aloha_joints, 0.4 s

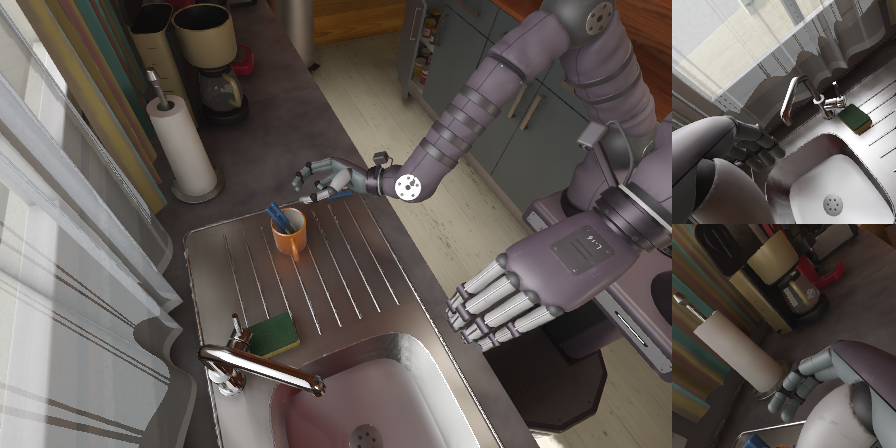R joints 0 35 -7 105 46 -53 46, 721 -390 1014, 96 -1 -28, -4 -99 -11, 31, tips 15 18 140, 24 64 140, 6 64 141, -9 32 65, -22 32 58. L joints -40 17 -4 99 -46 51 56, 593 17 1207, 0 0 -100, -100 0 0, 114, tips 15 24 137, 21 -109 141, 4 -109 141, -13 -110 136, -28 -111 118. Torso joints 541. Camera 860 102 1608, -24 -53 -82, -92 38 3
[-0.698, 0.303, -0.066, 1.736, -0.811, 0.888, 0.981, 1.00, 0.015, 0.024, 0.137, 0.021, -0.109, 0.141, 0.004, -0.109, 0.141, -0.013, -0.110, 0.136, -0.028, -0.111, 0.118, -0.001, 0.617, -0.128, 1.833, 0.810, -0.928, 0.794, 0.27, 0.015, 0.018, 0.140, 0.024, 0.064, 0.140, 0.006, 0.064, 0.141, -0.009, 0.032, 0.065, -0.022, 0.032, 0.058, 0.541]

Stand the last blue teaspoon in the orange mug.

[-0.697, 0.304, -0.067, 1.736, -0.811, 0.887, 0.981, 1.00, 0.015, 0.024, 0.137, 0.021, -0.109, 0.141, 0.004, -0.109, 0.141, -0.013, -0.110, 0.136, -0.028, -0.111, 0.118, -0.039, 0.427, -0.205, 1.861, 1.210, -0.717, 0.220, 0.27, 0.015, 0.019, 0.140, 0.024, 0.065, 0.140, 0.006, 0.065, 0.141, -0.009, 0.032, 0.070, -0.023, 0.032, 0.062, 0.541]
